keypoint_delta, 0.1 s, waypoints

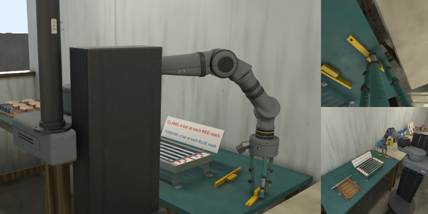R 368 557 1261, 0 100 0, 83 0 -56, 44. Base. Camera 580, 0 20 98, 100 -2 0

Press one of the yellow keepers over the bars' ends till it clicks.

R499501499530499484477499519 B501500500
